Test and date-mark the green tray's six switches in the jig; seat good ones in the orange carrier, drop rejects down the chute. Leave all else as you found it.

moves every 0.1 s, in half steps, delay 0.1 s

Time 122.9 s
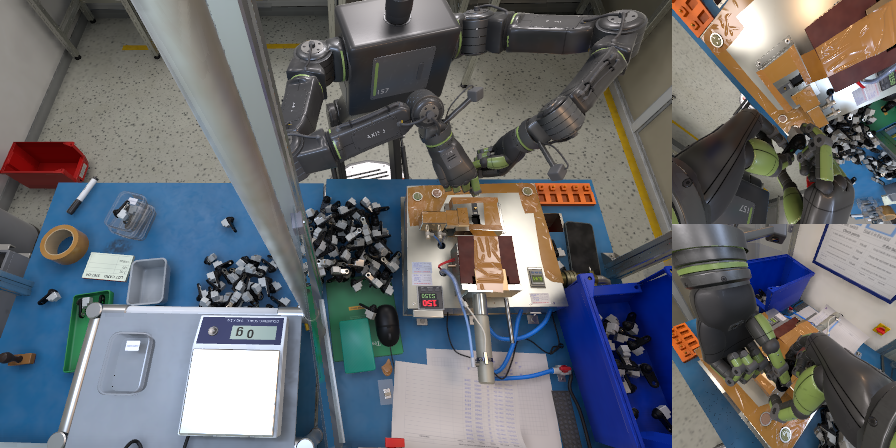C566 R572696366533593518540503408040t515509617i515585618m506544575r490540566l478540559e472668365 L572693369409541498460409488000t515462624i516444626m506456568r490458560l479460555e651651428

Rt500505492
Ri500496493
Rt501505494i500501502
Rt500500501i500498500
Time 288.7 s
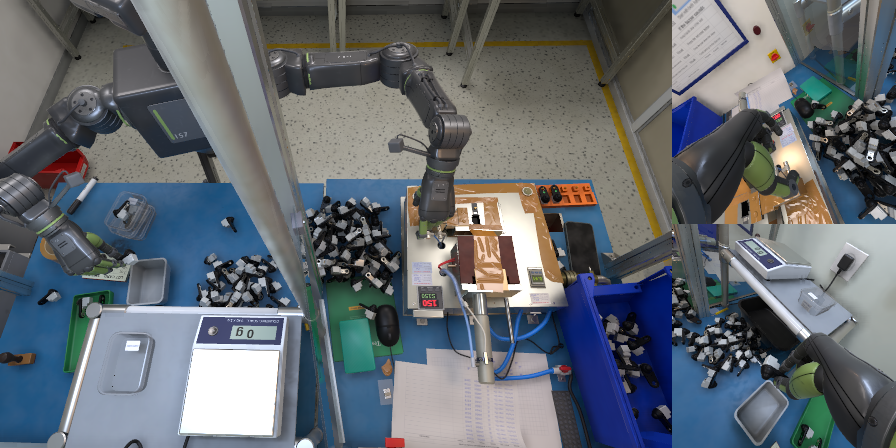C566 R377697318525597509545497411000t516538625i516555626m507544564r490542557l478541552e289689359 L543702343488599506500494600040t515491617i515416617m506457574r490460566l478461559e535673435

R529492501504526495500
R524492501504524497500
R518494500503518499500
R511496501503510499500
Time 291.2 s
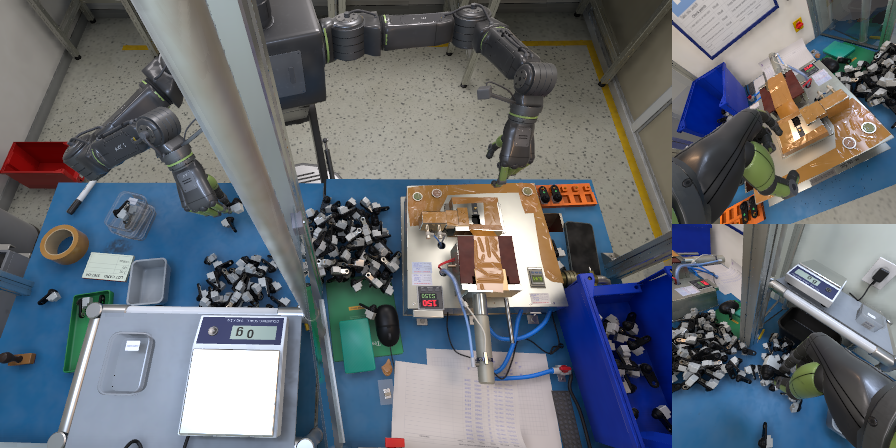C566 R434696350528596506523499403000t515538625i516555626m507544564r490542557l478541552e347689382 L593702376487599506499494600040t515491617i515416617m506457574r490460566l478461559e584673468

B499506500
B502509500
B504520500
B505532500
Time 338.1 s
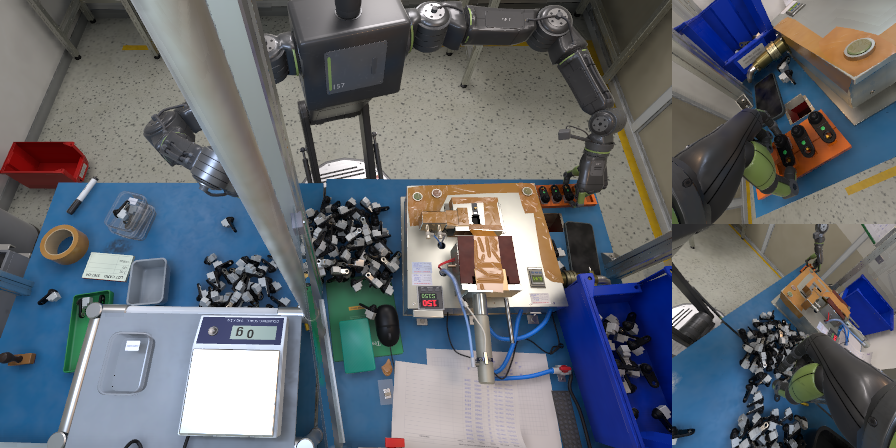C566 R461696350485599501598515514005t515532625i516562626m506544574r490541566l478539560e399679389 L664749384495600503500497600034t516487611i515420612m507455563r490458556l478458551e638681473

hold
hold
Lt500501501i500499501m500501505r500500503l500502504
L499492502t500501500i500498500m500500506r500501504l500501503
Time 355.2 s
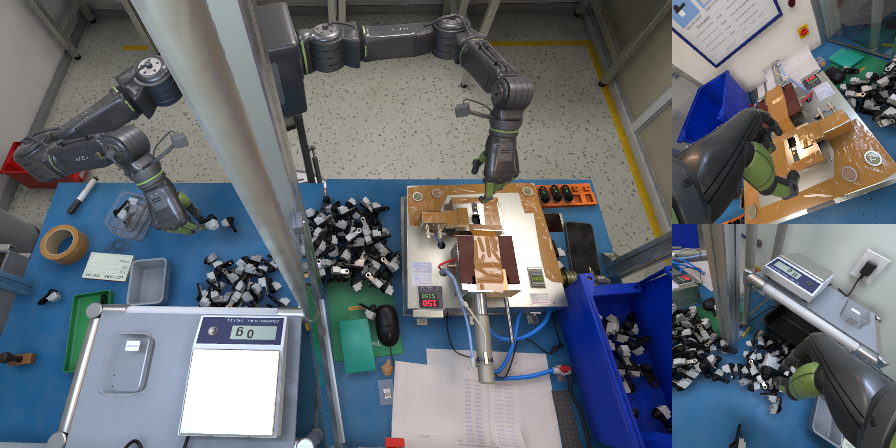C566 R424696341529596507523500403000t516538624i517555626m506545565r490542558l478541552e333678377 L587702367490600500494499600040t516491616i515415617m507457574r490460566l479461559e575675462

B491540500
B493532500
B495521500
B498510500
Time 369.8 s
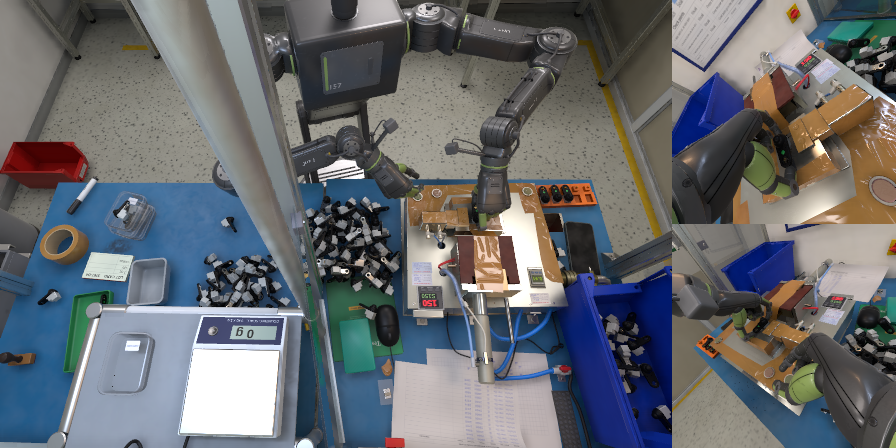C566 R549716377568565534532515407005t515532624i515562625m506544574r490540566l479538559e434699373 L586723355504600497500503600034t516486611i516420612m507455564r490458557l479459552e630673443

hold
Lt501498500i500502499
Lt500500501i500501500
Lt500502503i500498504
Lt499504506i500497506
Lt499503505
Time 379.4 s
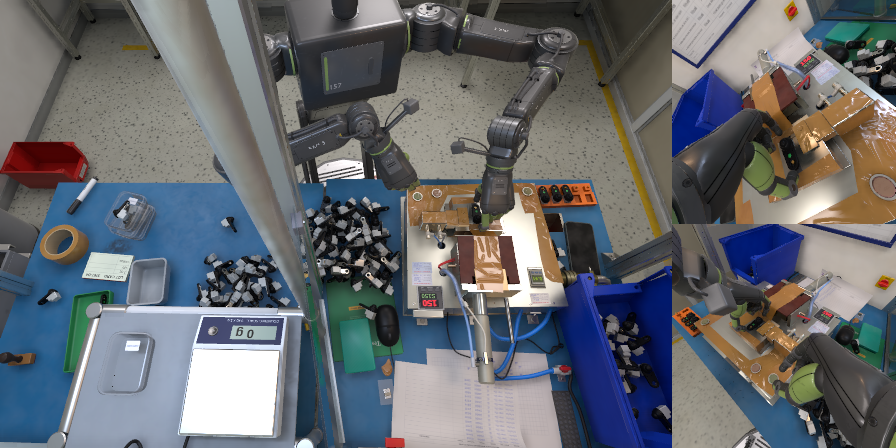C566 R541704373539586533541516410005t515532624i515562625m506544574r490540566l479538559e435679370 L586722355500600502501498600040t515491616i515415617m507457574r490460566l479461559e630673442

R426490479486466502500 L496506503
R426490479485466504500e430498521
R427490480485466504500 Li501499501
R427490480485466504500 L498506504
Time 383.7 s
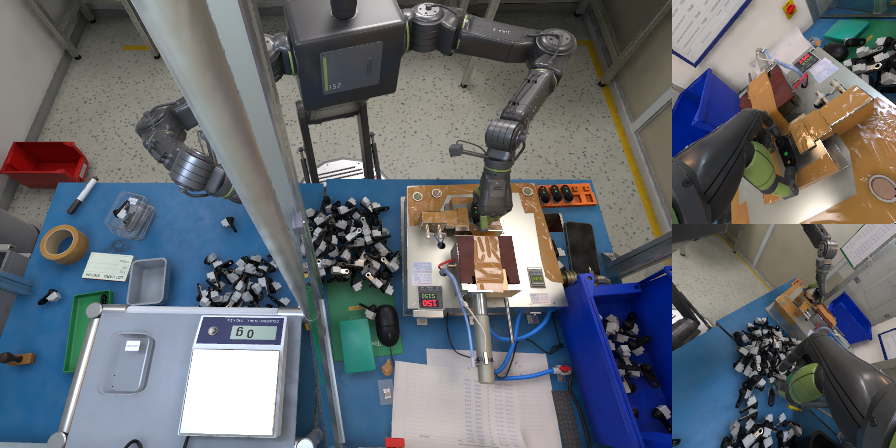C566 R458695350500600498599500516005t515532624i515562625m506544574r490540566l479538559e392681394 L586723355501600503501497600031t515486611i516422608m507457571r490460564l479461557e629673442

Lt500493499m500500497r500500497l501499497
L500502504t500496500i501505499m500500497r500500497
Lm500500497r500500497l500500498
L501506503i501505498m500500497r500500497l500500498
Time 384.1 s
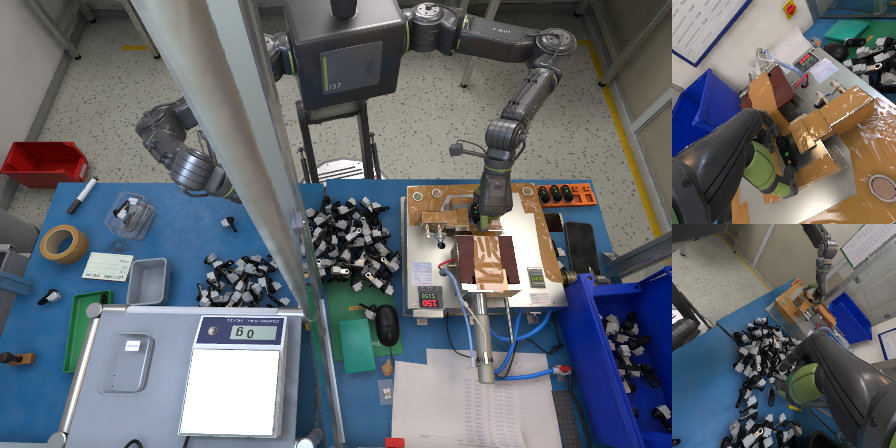C566 R458695350500600498599500516005t515532624i515562625m506544574r490540566l479538559e392681394 L586723355501600503501497600030t515485610i516423608m507457568r490460560l479460554e630673442

hold
L500504504t500498500i500504498m500499499r499499499l500499499
L500498504
L501492503
L499484502t501498500m500500501r500499501l500500501
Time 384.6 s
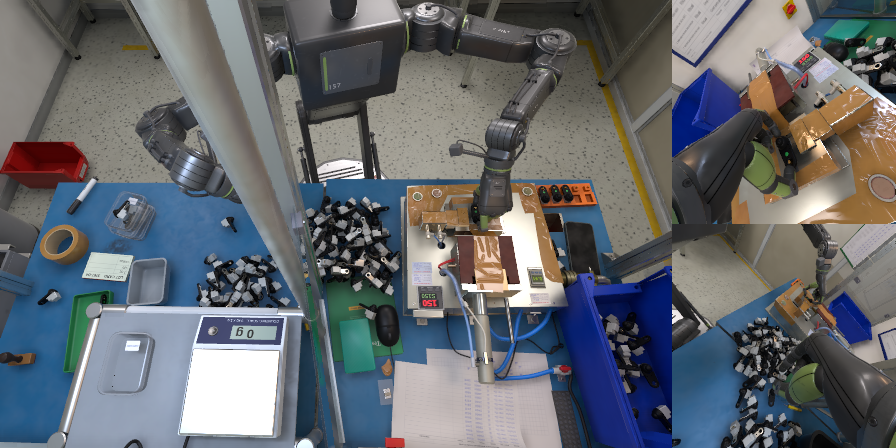C566 R458695350500600498599500516005t515532624i515562625m506544574r490540566l479538559e392681394 L586723355501600503501497600031t515486610i516423607m507456566r490459559l479460553e629673442

L499478502t501495498i500504499
L498476504t501494498i501505499r500499500
L501476503m500500499r500499499l500499499
L501474503t500493498i501506498m500499498r500499498
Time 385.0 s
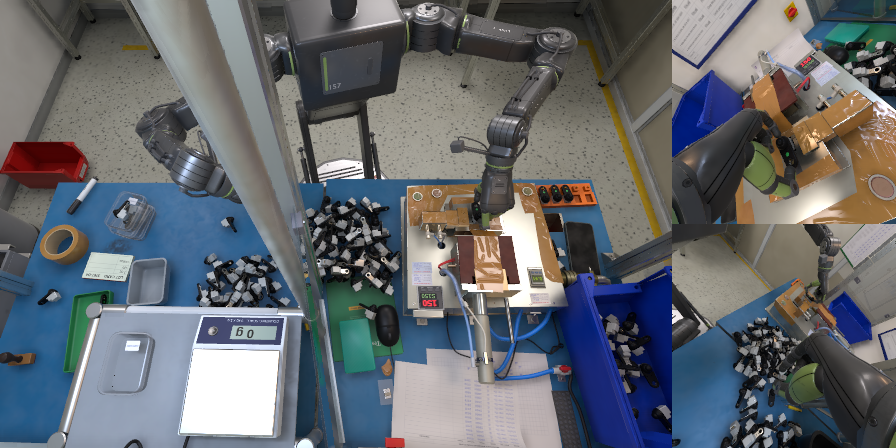C566 R458695350500600498599500516005t515532624i515562625m506544574r490540566l479538559e392681394 L586719355501600503501497600031t516486610i516424607m507456567r490459559l478460554e629672442

L499470502t500492498i501507498r500499498l500499498
L499476502m500499498r500499498
hold
L501496503
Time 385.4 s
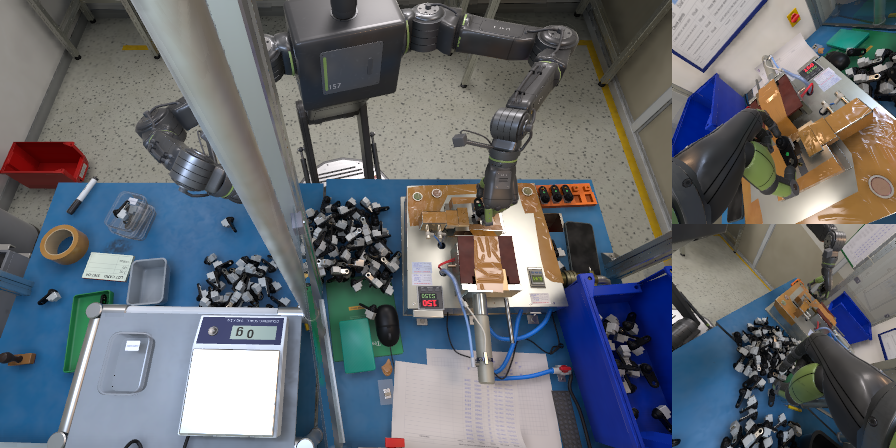C566 R458695350500600498599500516005t515532624i515562625m506544574r490540566l479538559e392681394 L586714355501600503501497600032t516486610i516424607m507455564r490457557l478459552e629671442

hold
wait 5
L503498504
hold
hold
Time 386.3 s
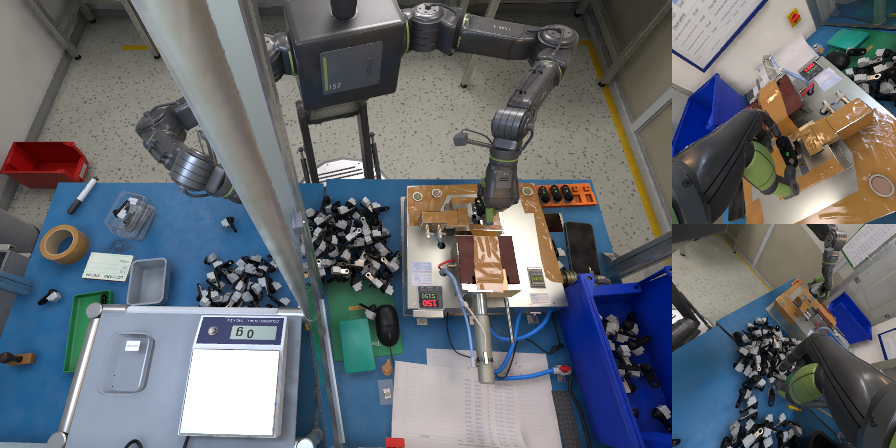C566 R458695350500600498599500516005t515532624i515562625m506544574r490540566l479538559e392681394 L586714356501600503501497600032t516486610i516424607m507455564r490457557l478459552e629671442

hold
L522500510
L549500519i501508497m500500499r500500499l500499499
L574502527502500501500e517500548
L589502532
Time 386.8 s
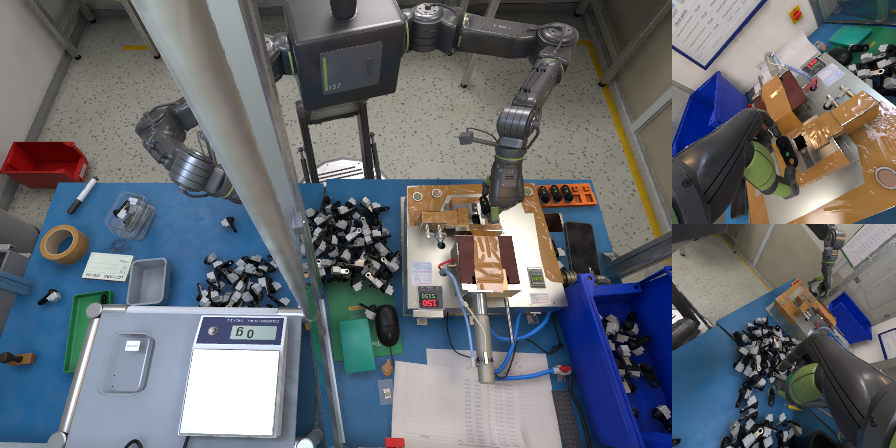C566 R458696350500600498599500516005t515532624i515562625m506544574r490540566l479538559e392681394 L591714357501600503501497600032t516486610i516424607m507455564r490457557l478458551e631671446

L596500536
L598502536503500499500
L599502535
L599502535503502499500
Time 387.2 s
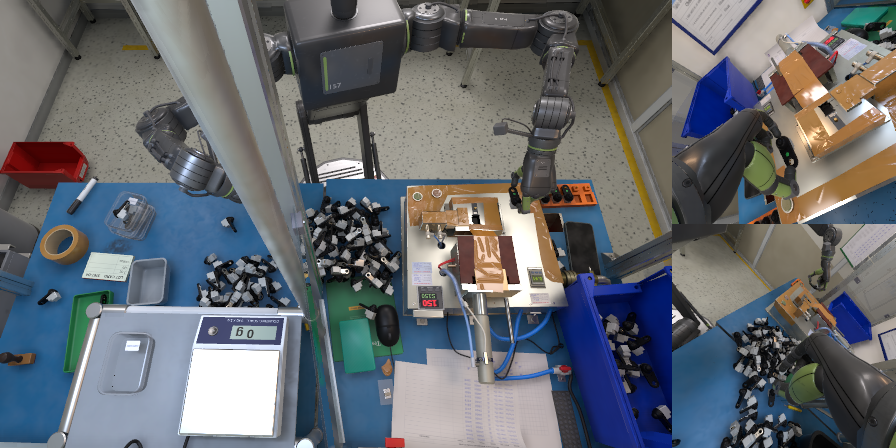C566 R458695350500600498599500516005t515532624i515562625m506544574r490540566l479538559e392681394 L612715364500600504501496600032t516486610i516424607m507455563r490457556l478458551e635673459

L599502535
L598502536501500498500
L598502536501500498500
L598502536
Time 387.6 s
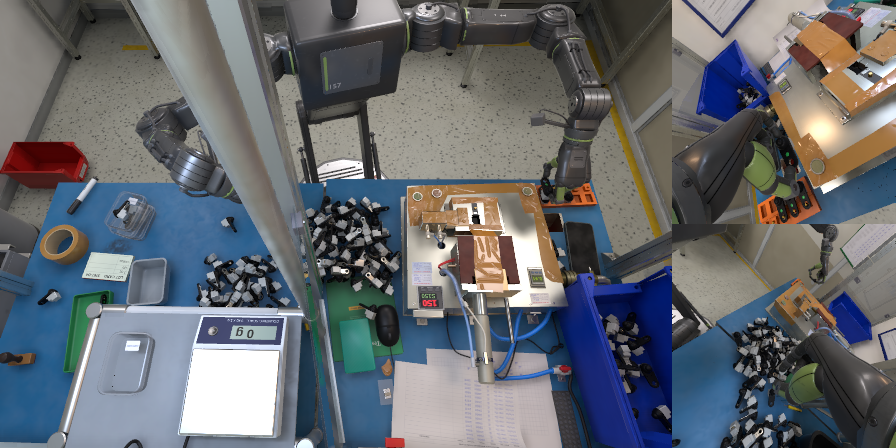C566 R458695350500600498599500516005t515532624i515562625m506544574r490540566l479538559e392681394 L634716371501600506502494600032t516486610i516424607m507455563r490457556l478458551e636675467

L594506535503500499500
L591510533e498498504
L584520529501502498500e500498496
L578532527501502498500e500502491
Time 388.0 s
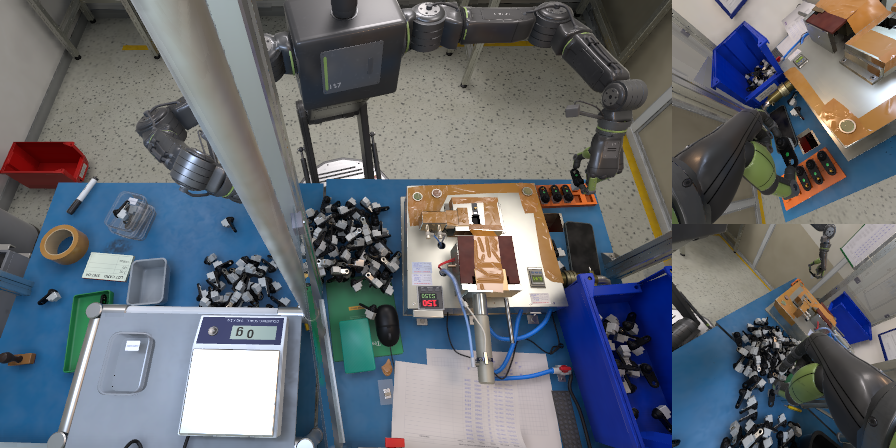C566 R458695350500600498599500516005t515532624i515562625m506544574r490540566l479538559e392681394 L657718379501600507502493600032t516486610i516424607m507455563r490457556l478458551e636676470

L564550524
L550560520501500498500
L531562513
L516556508
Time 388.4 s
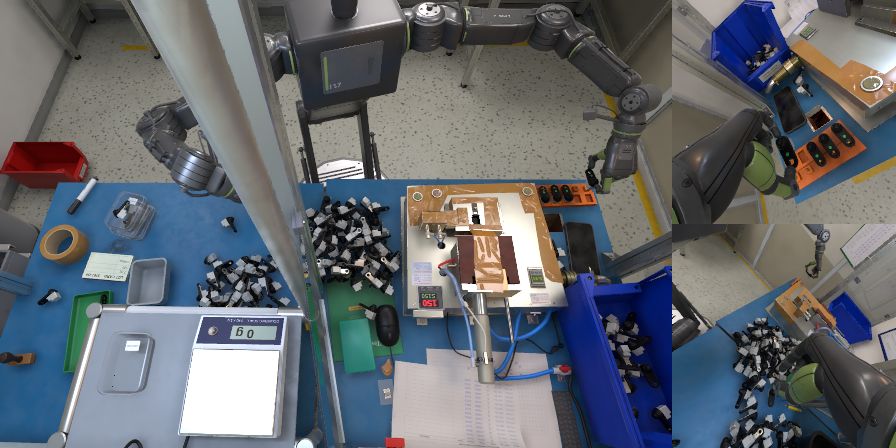C566 R458695350500600498599500516005t515532624i515562625m506544574r490540566l479538559e392681394 L671730383501600508503492600032t516486610i516424607m507455563r490457556l478458551e636678468

L505544504
L499530502
L497514501
hold
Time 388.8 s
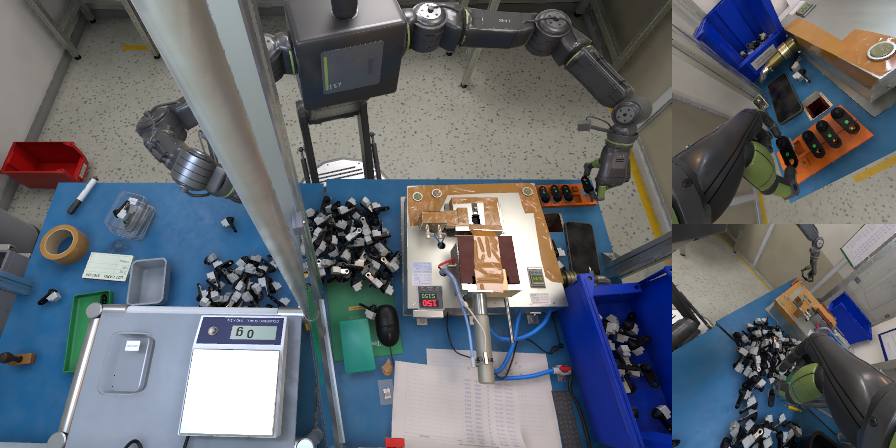C566 R458695350500600498599500516005t515532624i515562625m506544574r490540566l479538559e392681394 L672739384501600508503492600032t516486610i516424607m507455563r490457556l478458551e636680467

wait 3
L497496501
L496496500
hold
hold
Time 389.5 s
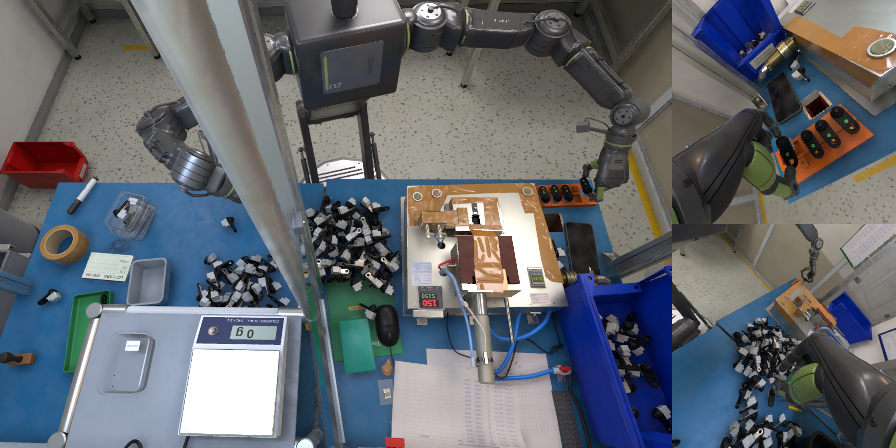C566 R458695350500600498599500516005t515532624i515562625m506544574r490540566l479538559e392681394 L672739384502600508503492600032t516486610i516424607m507455563r490457556l478458551e636680467

hold
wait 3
L499508502
L499518502500502500500
L497518501
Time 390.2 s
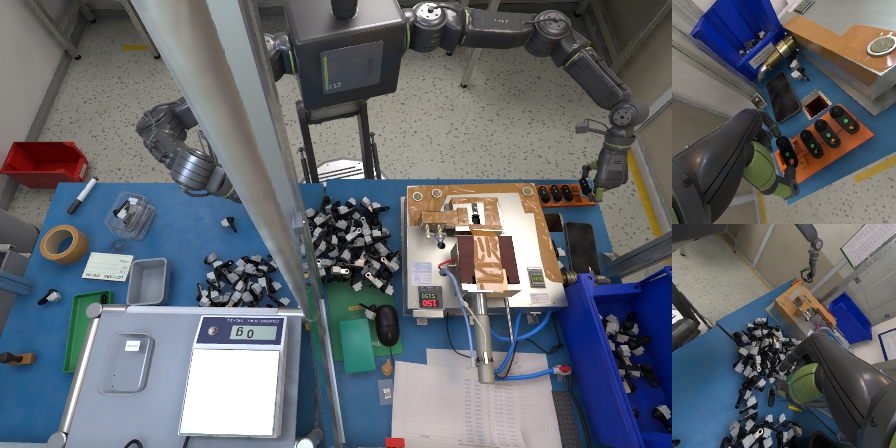C566 R458695350500600498599500516005t515532624i515562625m506544574r490540566l479538559e392681394 L672742384502600508504492600032t516486610i516424607m507455563r490457556l478458551e636681467

L497512501
hold
hold
hold
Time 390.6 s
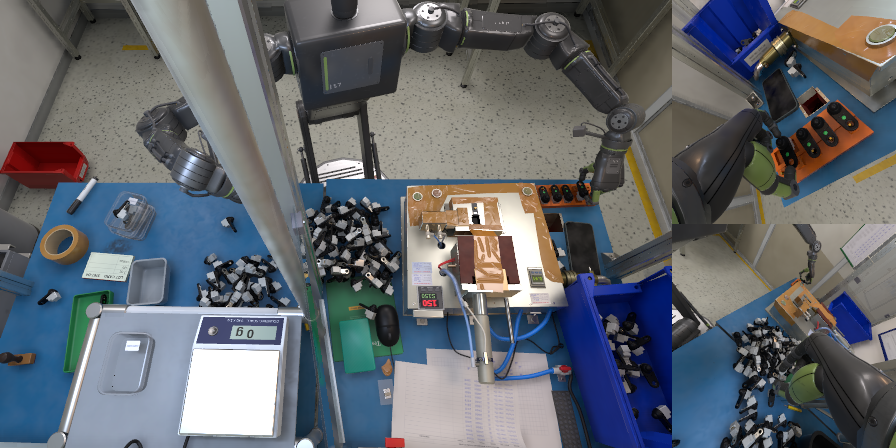C566 R458695350500600498599500516005t515532624i515562625m506544574r490540566l479538559e392681394 L672744384502600508504492600032t516486610i516424607m507455563r490457556l478458551e636682467

hold
L497498501
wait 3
L498498504
L498502504
L498506504
L499506502
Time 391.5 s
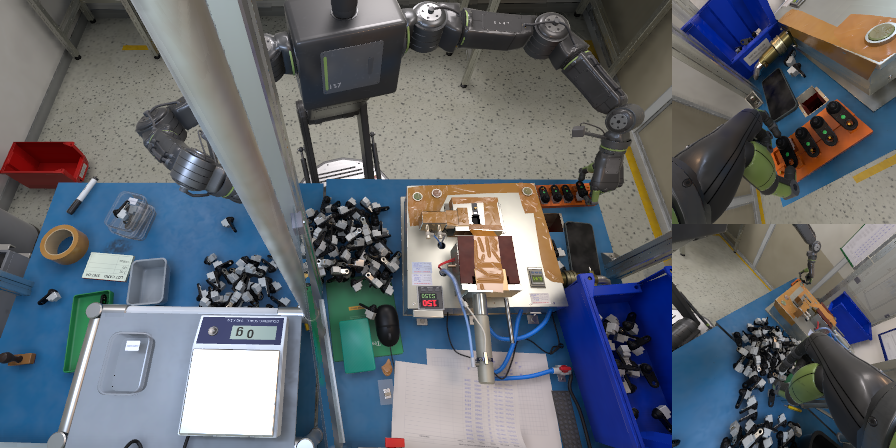C566 R458695350500600498599500516005t515532624i515562625m506544574r490540566l479538559e392681394 L672745384502600508504492600032t516486610i516424607m507455563r490457556l478458551e636682467

L497506501
L498506499
L498508499
L497508501
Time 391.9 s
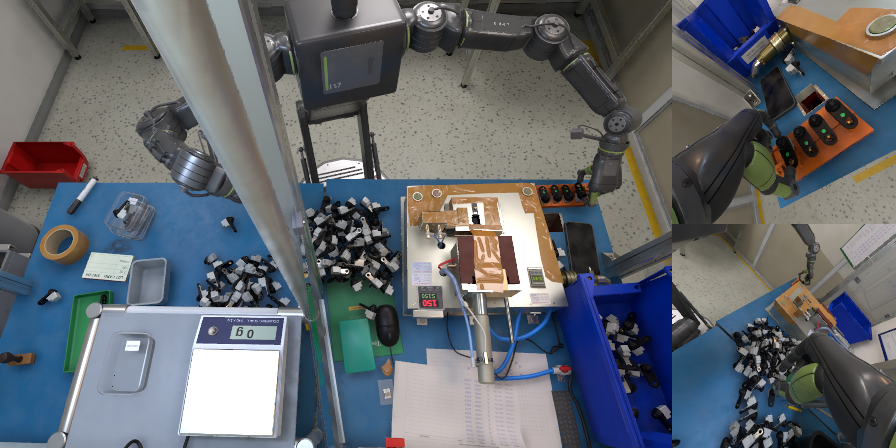C566 R458695350500600498599500516005t515532624i515562625m506544574r490540566l479538559e392681394 L672747384502600508504492600032t516486610i516424607m507455563r490457556l478458551e636683466

L497506501
L497504501
hold
hold
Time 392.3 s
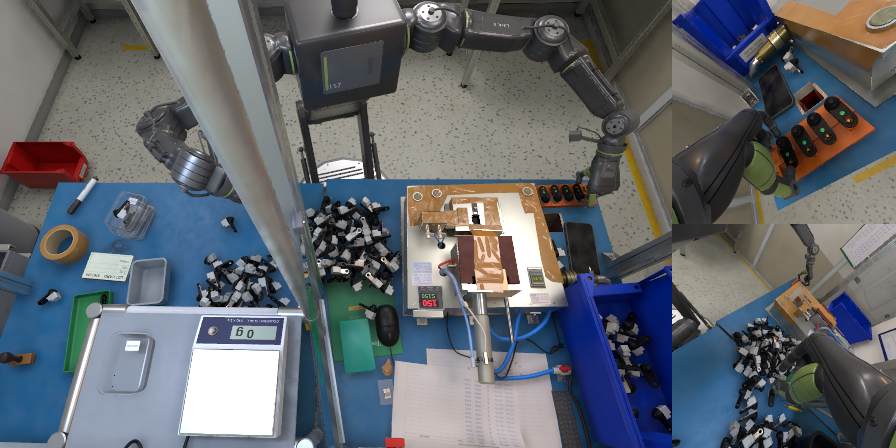C566 R458695350500600498599500516005t515532624i515562625m506544574r490540566l479538559e392681394 L672749383502600508504492600032t516486610i516424607m507455563r490457556l478458551e636683466

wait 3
Lt500496500i501504499
Lt500499500i500501500
Lt499502503i499498501
Lt499504507i499496504
Lt499507510i499491510m500501503r500501502l500501501
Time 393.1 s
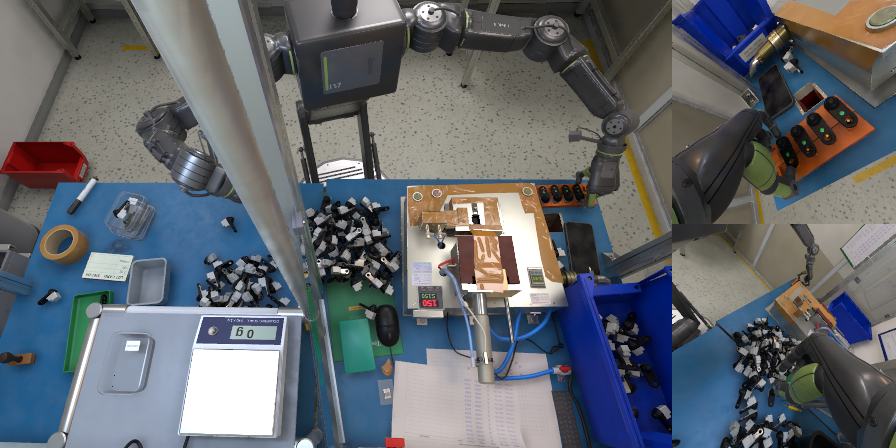C566 R458695350500600498599500516005t515532624i515562625m506544574r490540566l479538559e392681394 L672748383502600508504492600033t516487611i516424607m507455563r490457556l478458551e636683466

Lt498506508i499493509m500501507r500503503l501503503
Lt500502502m500502507r500502506l501502506
Lt499498498m500501507r500501504l501501504
L499496502t501498496m500500505r500500503l500500502
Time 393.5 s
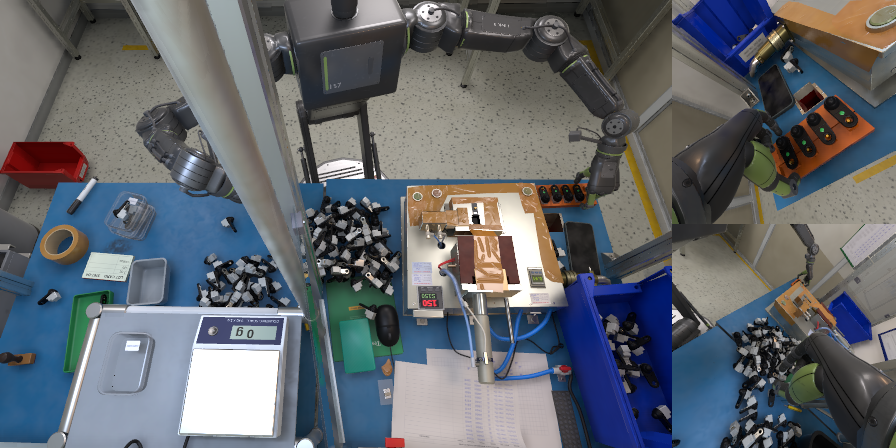C566 R458695350500600498599500516005t515532624i515562625m506544574r490540566l479538559e392681394 L672749383502600508504492600042t515493620i515415617m507457570r490460560l478460555e636683466

L499492502r500500502l500500502
L497488501r500500502
L496484503r500500502
L496472503r500500502l500500502
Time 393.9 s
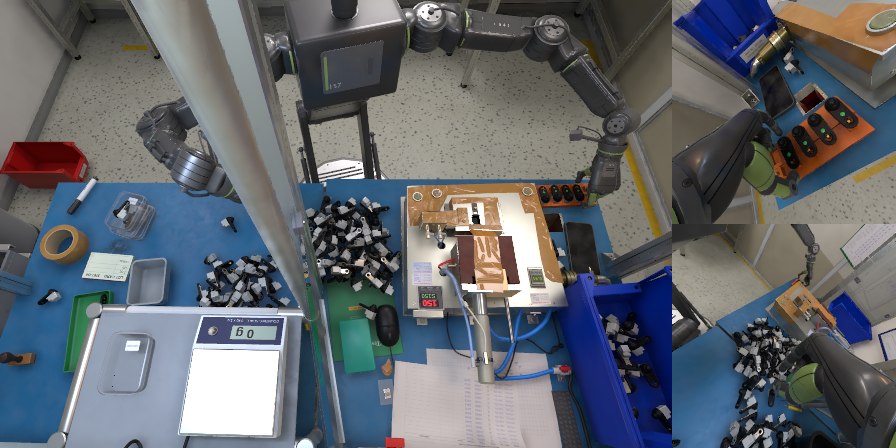C566 R458695350500600498599500516005t515532624i515562625m506544574r490540566l479538559e392681394 L672747384502600508504492600040t515491616i515415617m507456574r490460563l478460557e636683466

L499456502r500500502
L499434502r500500502
L497414501l501500501
L495400502l501501501
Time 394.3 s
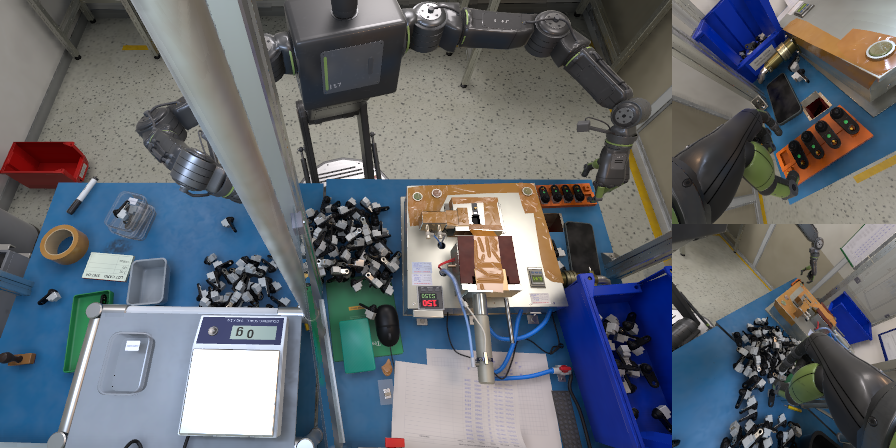C566 R458695350500600498599500516005t515532624i515562625m506544574r490540566l479538559e392681394 L672734383502600508504492600041t515491616i515415617m507456574r490460566l478460559e636680468

Re499500497 L488396501e500470500
L476398499498496504500
L459408498497494505500
L451422496497494505500
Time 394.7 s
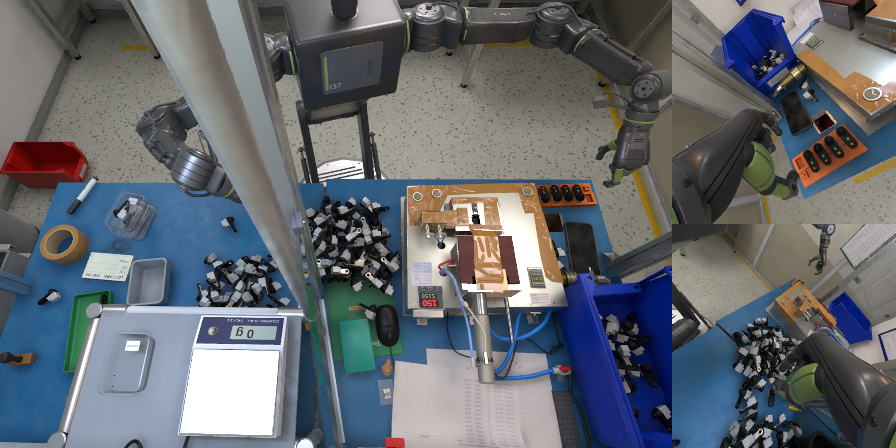C566 R458695350500600498599500516005t515532624i515562625m506544574r490540566l479538559e392681394 L668715383500600507502493600041t515491616i515416617m507456574r490460566l479461560e636675469

L449440495497492505500
L455458496497494505500
L466472497498496504500
L479484498
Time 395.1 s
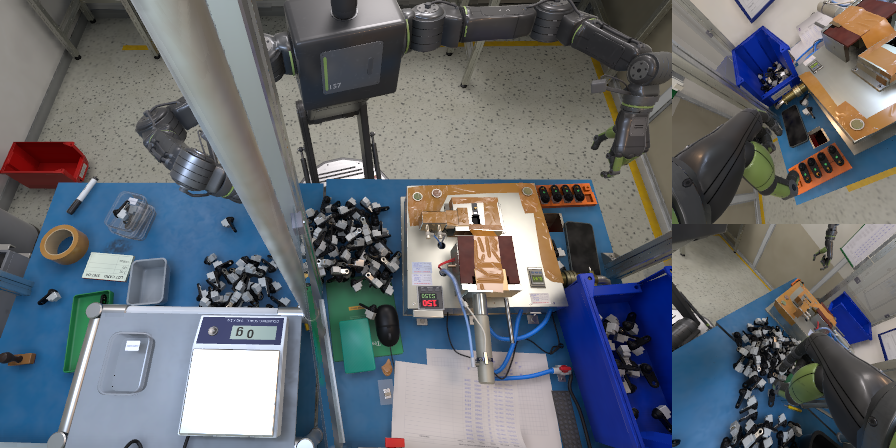C566 R458695350500600498599500516005t515532624i515562625m506544574r490540566l479538559e392681394 L658703382496600505498495600041t515491616i515415617m507456574r490460566l479461560e636673471

L488492501499498502500
hold
hold
hold
L499498502
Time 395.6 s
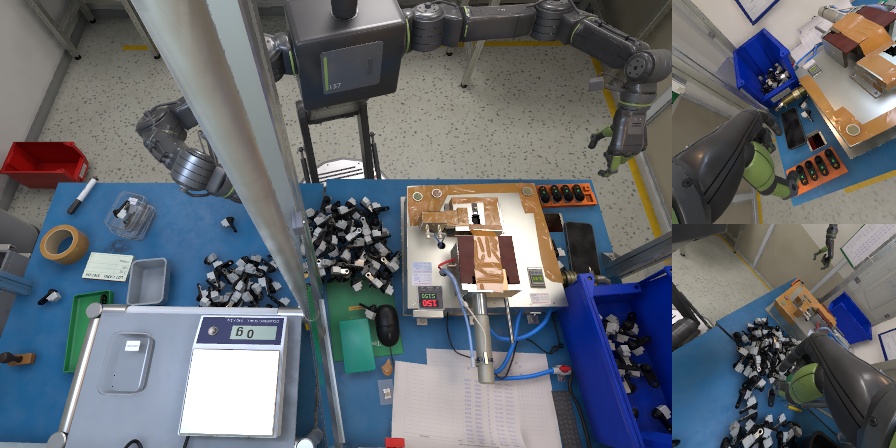C566 R458695350500600498599500516005t515532624i515562625m506544574r490540566l479538559e392681394 L657702382495600504496495600041t515491616i515415617m507456574r490460566l479461560e636673472

hold
L499498502
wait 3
B499495500
B498486500
L493496501 B497475500
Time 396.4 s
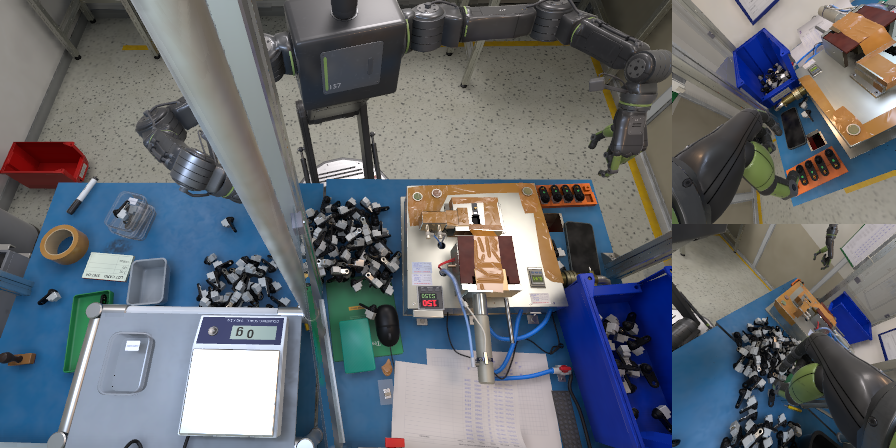C566 R458695350500600498599500516005t515532624i515562625m506544574r490540566l479538559e391681394 L657703382495600504496495600041t515491616i515415617m507456574r490460566l479461560e635673472

B497465500
B495457500
B494450499
B494445499
